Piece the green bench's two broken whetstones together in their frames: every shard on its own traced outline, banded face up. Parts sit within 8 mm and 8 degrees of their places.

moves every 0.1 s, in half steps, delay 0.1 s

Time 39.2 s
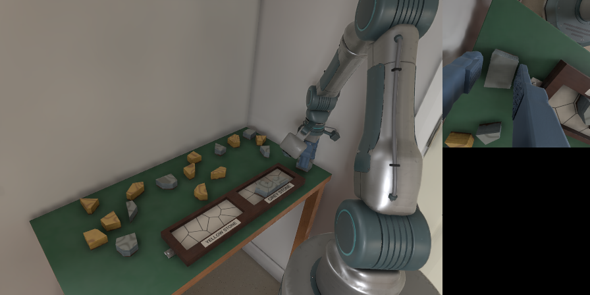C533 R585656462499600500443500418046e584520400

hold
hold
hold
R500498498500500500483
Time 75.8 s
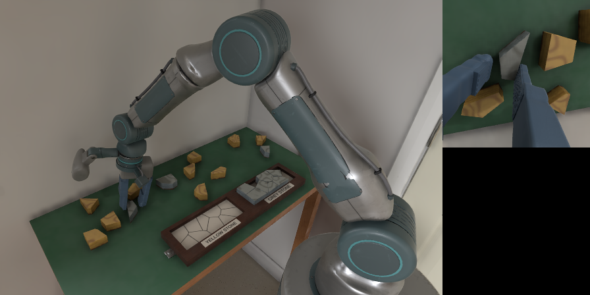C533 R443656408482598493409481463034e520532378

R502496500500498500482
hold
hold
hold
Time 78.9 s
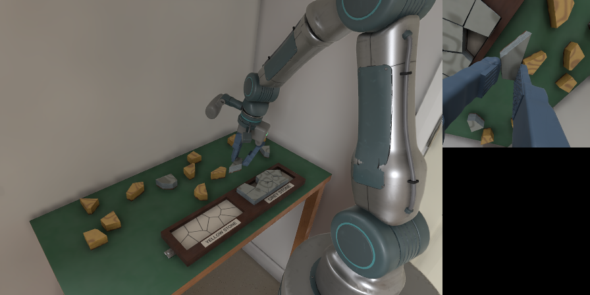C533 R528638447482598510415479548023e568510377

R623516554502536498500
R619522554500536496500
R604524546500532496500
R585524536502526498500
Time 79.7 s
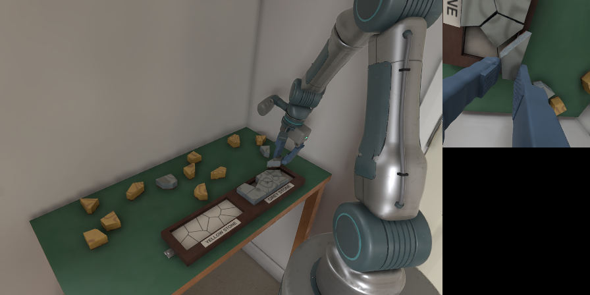C533 R560646461487598515434480573023e577513386

R500498498
hold
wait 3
R498498496
hold
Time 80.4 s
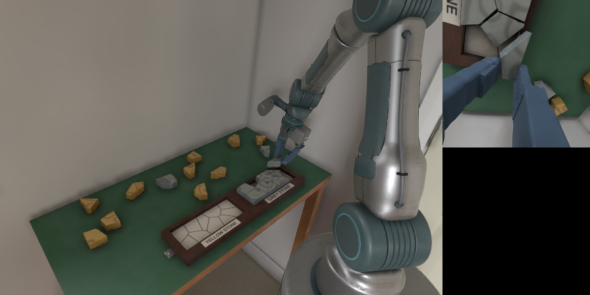C533 R560646461487598515434480573023e577513387

R500496496
hold
hold
R500506496500502500500
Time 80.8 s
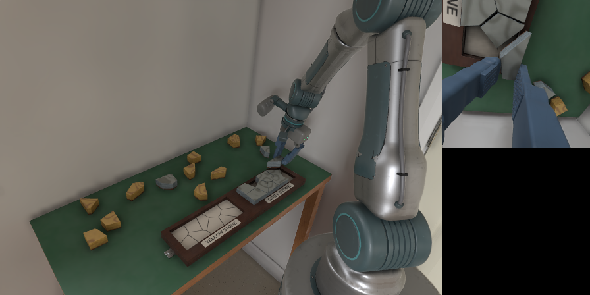C533 R560646461487598515434480573023e577513386

R500516496500504498500
R503518494
R503514494
R503512494
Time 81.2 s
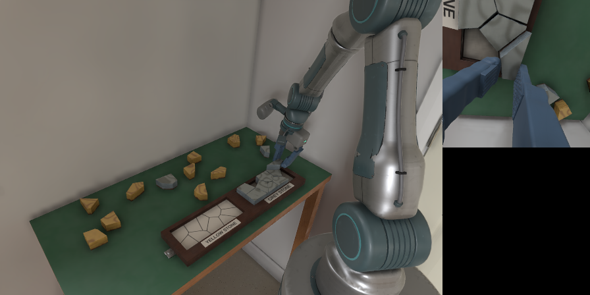C533 R560649460488598515435481574023e576514389

R500514496
R500516498
R500516498
R500508498
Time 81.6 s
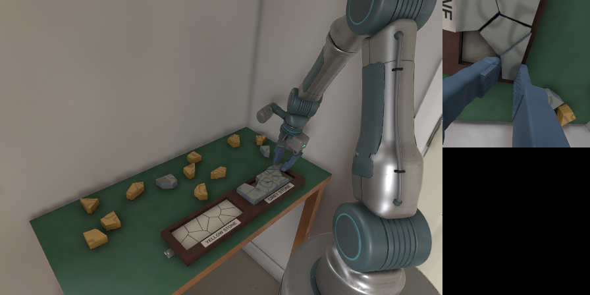C533 R560653460488598515435481574023e576515391

hold
R500498498502500500500
hold
hold
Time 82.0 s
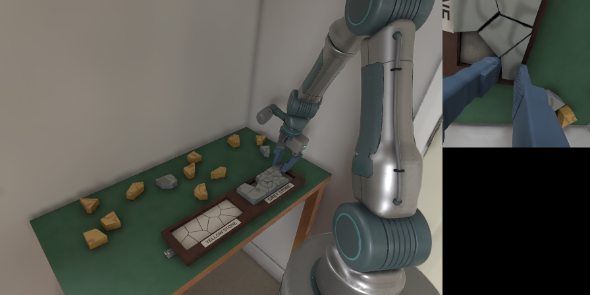C533 R560653460488598516435480574023e576515391

R500498498500500500510
R500498498500500500506
hold
hold
hold
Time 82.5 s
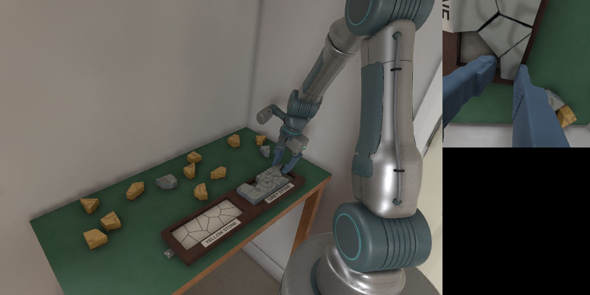C533 R560653460488598516435480574029e576516392

hold
R500488498
R500474500
R498460504500496500500
R495454510502490500514
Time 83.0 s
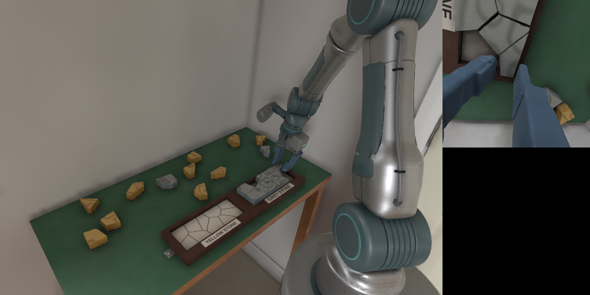C533 R560649461488598515435480573029e576514389

R487466533502476502500
R476482556504458504500
R468500585503440506500
R461508597503430508500
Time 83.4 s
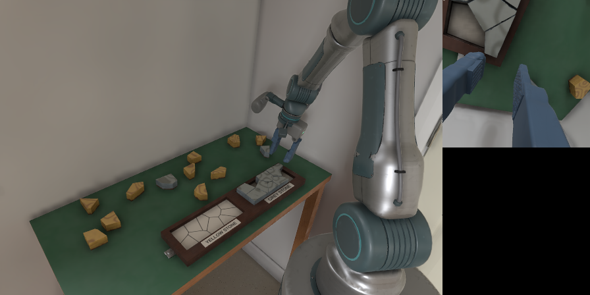C533 R555645471482597513418477552043e576517394

R463512593501432510500
R469512575501442508500
R479508548503462506500
R488504523504480504500
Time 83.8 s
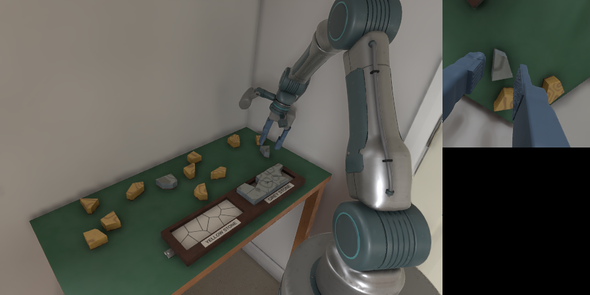C533 R549648488473596504405473515043e575528410

R497500506502492502500
hold
hold
hold
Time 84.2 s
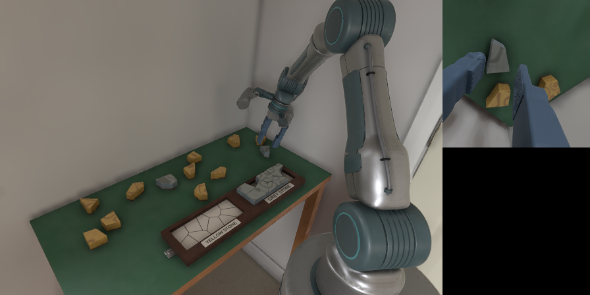C533 R548649489472596504405472512043e575529411

R500504498500502500500
R500512500
R500520500
R500522498
R502518496
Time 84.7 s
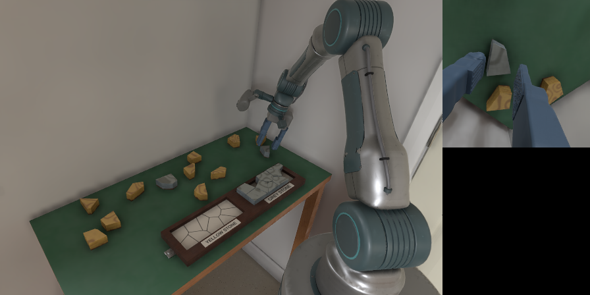C533 R548652489472596504405472513043e575531413

R502512496
R502506498
hold
hold
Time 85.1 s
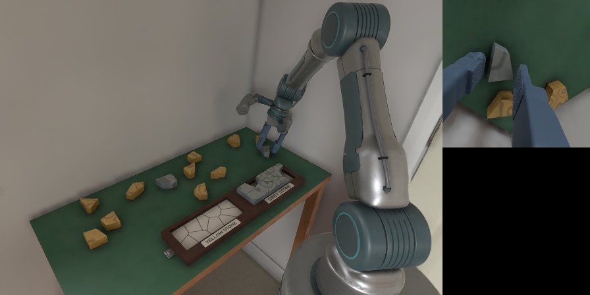C533 R549655489472596504405472512043e575532414

R500496498500502500482
hold
hold
hold
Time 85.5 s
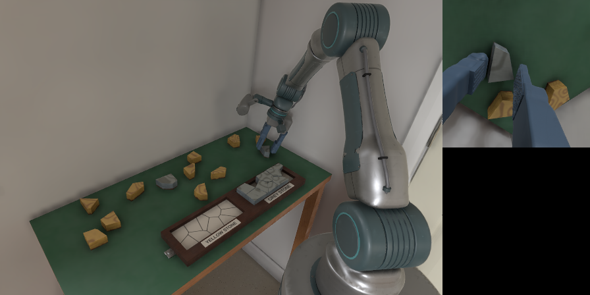C533 R549655489472596504405472513034e575532414

hold
hold
R502488496
R502480496500498500500
R501468494500496500500
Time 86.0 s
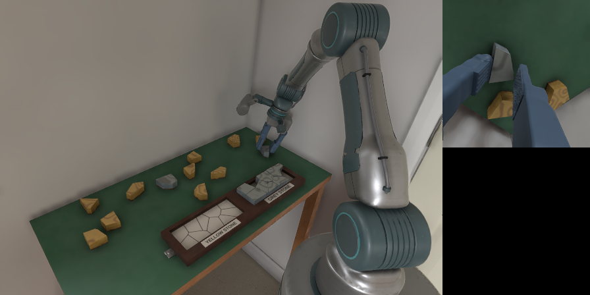C533 R549654489472596504405472513034e575531413

R499458490500490500500
R494448475500474500500
R492446459500454500500
R488452439500434500500
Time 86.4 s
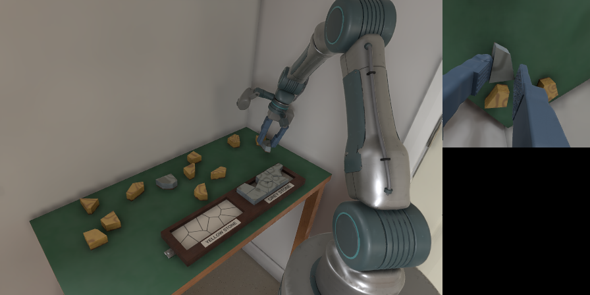C533 R548646486472596501404472501034e575526408

R487458426498420500500
R486472418498412500500
R486484418498408500500
R488492416498408500500
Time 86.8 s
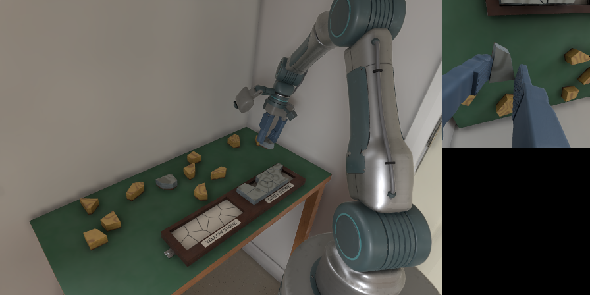C533 R545639471476596486419472448034e573522402

R488496416498408500500
R488496418498408500500
R490498421498408500500
R490500421498408500500
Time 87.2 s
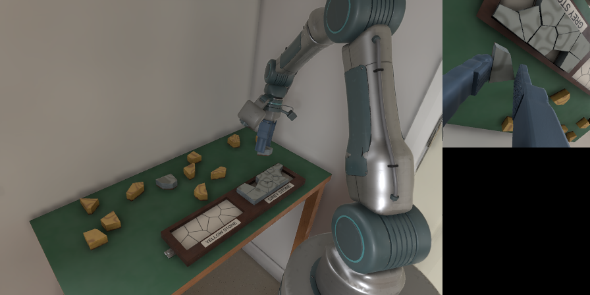C533 R543638455490596474467472410034e568519397

R490504421498408500500
R489510423500410500500
R489514427500412500500
R490516435500424500500
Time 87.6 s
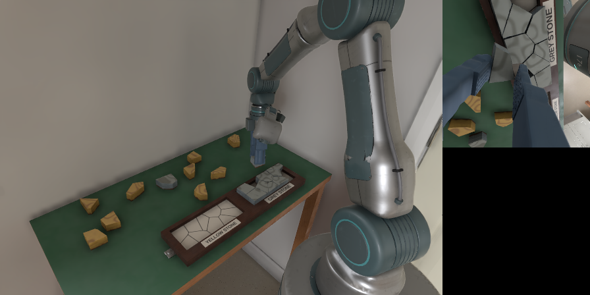C533 R540640439507596474529473408034e563516389

R493516447500438500500
R495512465500460500500
R498508482500478500500
hold
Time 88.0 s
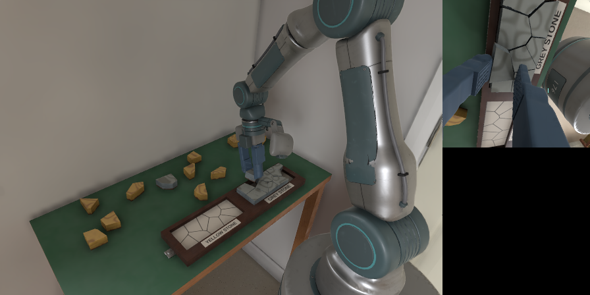C533 R539644430517596479562472426034e560515385

hold
hold
hold
R498498498500502500500
R498502498
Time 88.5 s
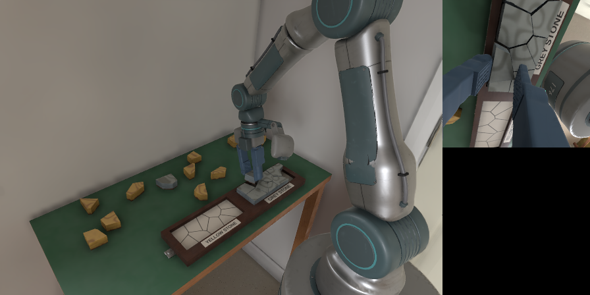C533 R539644430518596479563472428034e560515385

R498508498498502500500
R500512496
R505512494
R507512491
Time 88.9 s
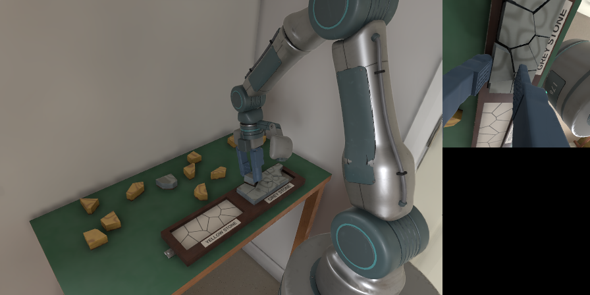C533 R538647430518596477562471427034e559516387

R505512492502500500500
R502514496
R500514498
R500510498
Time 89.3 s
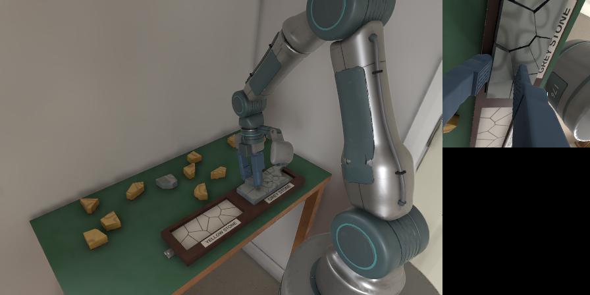C533 R539650429518596478562472427034e558517389

R500504498
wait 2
R500500498500500500510
R500500498500500500504
hold
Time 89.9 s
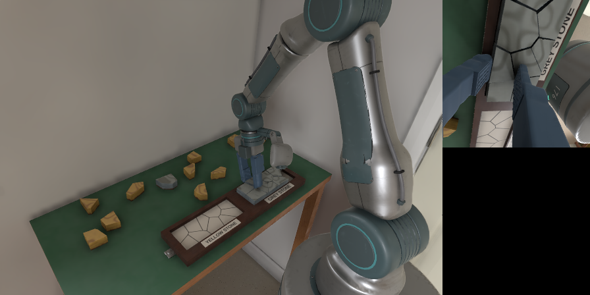C533 R539651429518596478562472427034e558517389

hold
hold
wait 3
R500488496
R500476496
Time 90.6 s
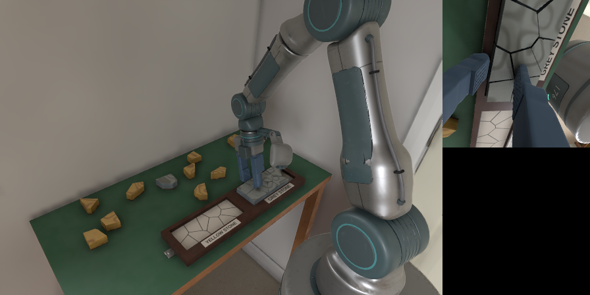C533 R539651429518596478562472427038e558517389

R496462496
R486456499500500500518
R460462500502502500500
R428476501
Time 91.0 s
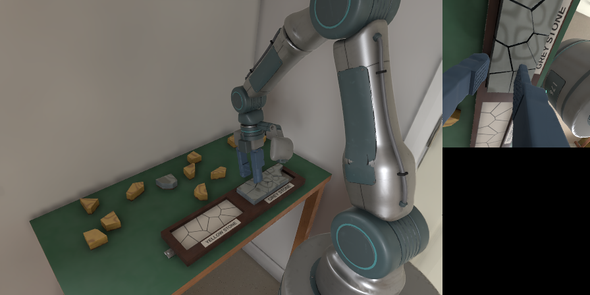C533 R537644429518596478562472427048e559515384

R394490500504504502500
R371498502504504504500
R359502500504506504500
R357506502504506504500
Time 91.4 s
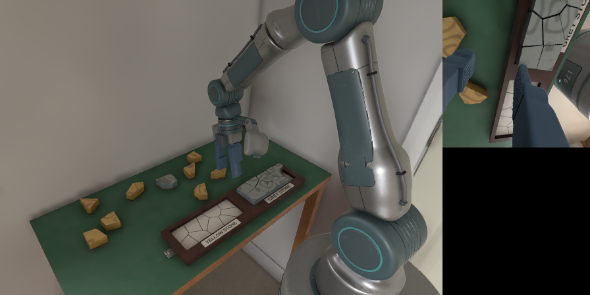C533 R515642429516597480561474425056e548519386

R355514502506504505500
R359520500505504507500
R375522500503504506500
R400520500504504504500
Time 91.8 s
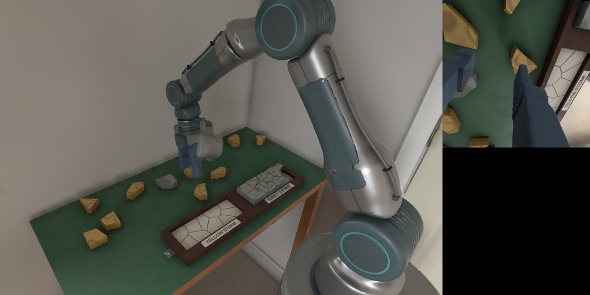C533 R486645430514597482558478422056e533529389

R438516502
R468510501502502504500
R490502501
hold
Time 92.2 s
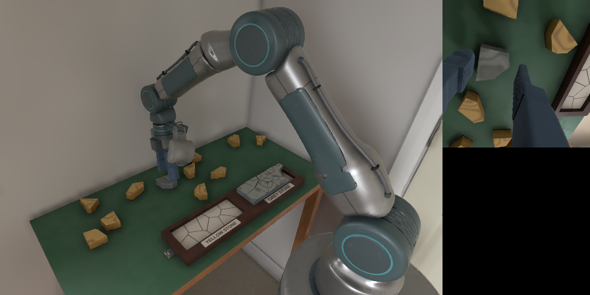C533 R474648430512598483557479421056e528533390

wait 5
R502498498
hold
hold
hold
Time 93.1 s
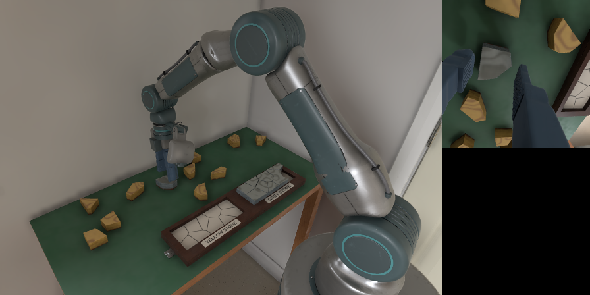C533 R474648430511598483557480421056e528533390

R500506500
R500514500500498500500
R502520500
R502522498
R500518500
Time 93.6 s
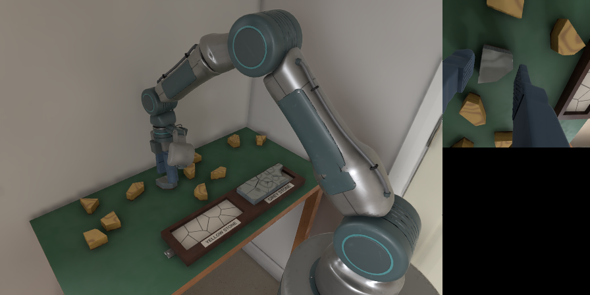C533 R474652431512598483558480421056e526535392

R498514500
R500506500
hold
hold
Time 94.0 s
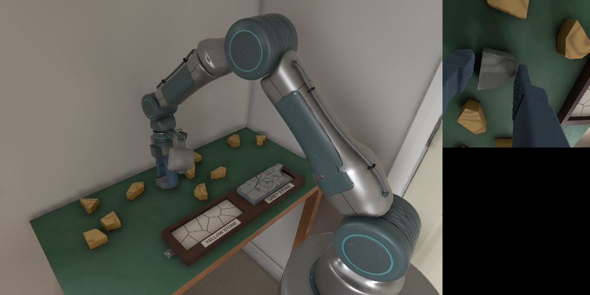C533 R473655431512598483558480421056e525536392

R500496500500500500482
hold
hold
R502498498
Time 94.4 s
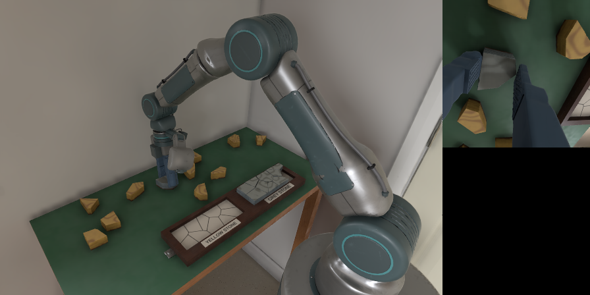C533 R473655431512598483558480421046e525536392

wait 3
R500492498
R502482498
R506468499500502500500
R516456500500506500500
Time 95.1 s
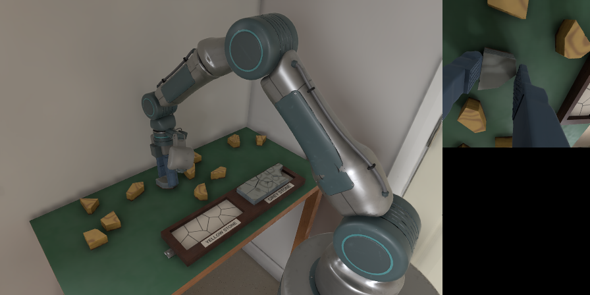C533 R473653431512598483558479421046e527534392

R540446504500518500500
R567442509502532500500
R599444512500548500500
R621450514500558500500
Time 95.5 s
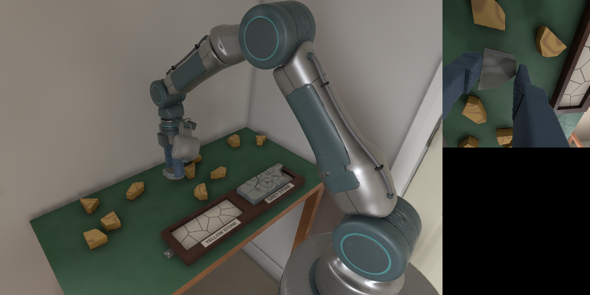C533 R481644432509598482548480415046e534528390

R633462515500564500500
R637474515500564500500
R637486515500564498500
R635494517500564498500
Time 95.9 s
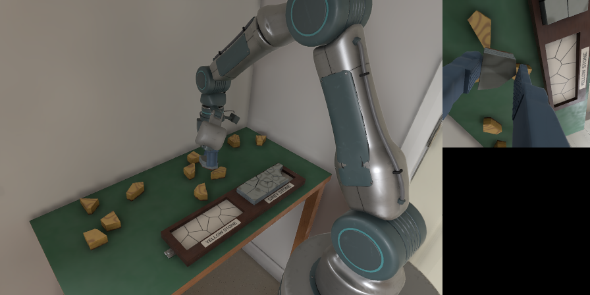C533 R510636436499598480502480402046e556516385

R635502517500566498500
R635508517500566498500
R635514517500564498500
R631522515502562498500
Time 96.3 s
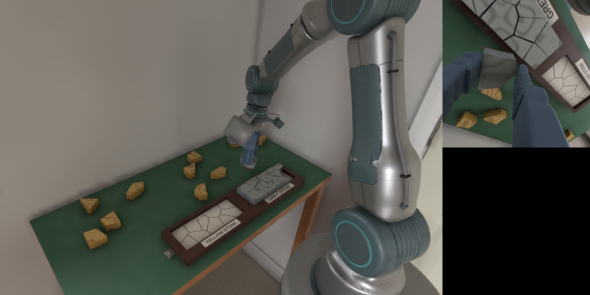C533 R538637440490598482457479412046e570512383

R617524513502554498500
R595524511500544498500
R562520508500528496500
R532514503500516496500
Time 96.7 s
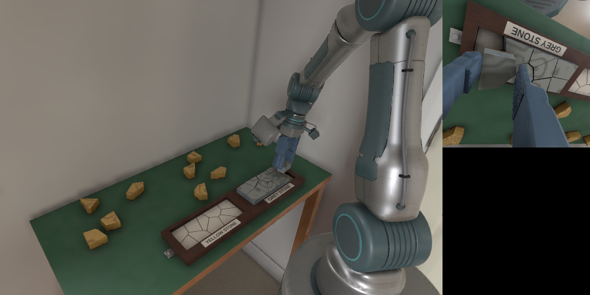C533 R560643443483598486429479433046e578512385

R510504501
hold
hold
hold
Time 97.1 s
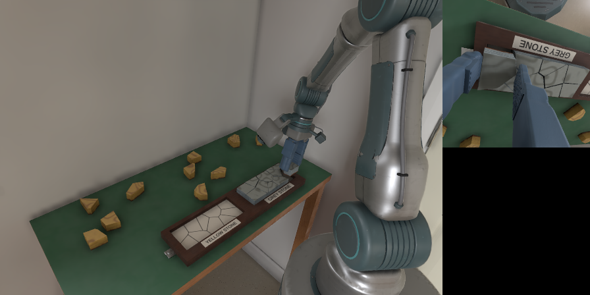C533 R562644443484598487426480436046e579513386

R502500496504498502500
R502504496508498503500
R502508496
R500512498
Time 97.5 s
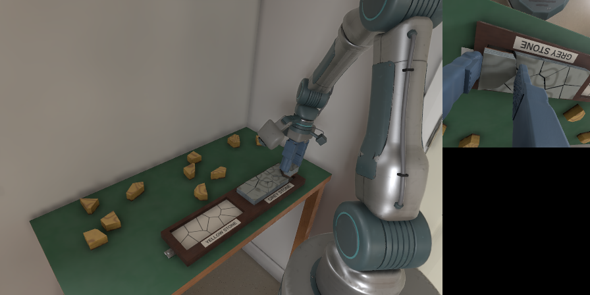C533 R562645443483598490427481435046e579512385

R498514498
R496512496
R496512496
R498514496
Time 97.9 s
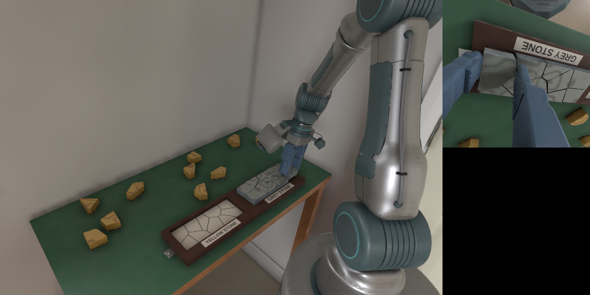C533 R562649443483598490427481435046e578513387

R502512498
R502508498
hold
hold
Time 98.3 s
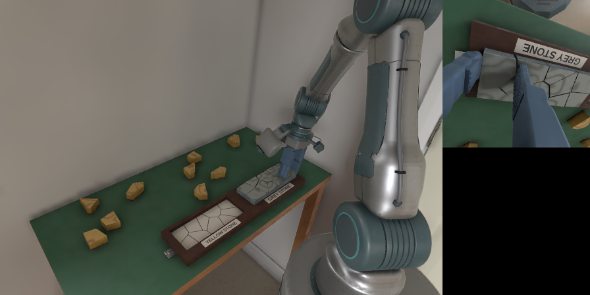C533 R562651443483598490427481435046e578514389

R502500498500500500510
R502500498500500500505
hold
hold
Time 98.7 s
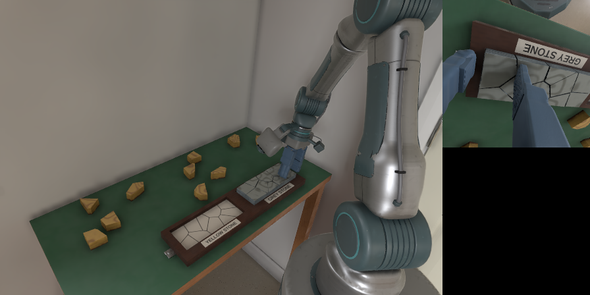C533 R562651443483598490427481435051e578514389

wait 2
R498492496
R498482496
R498470500500498500500
R495466508502492500510
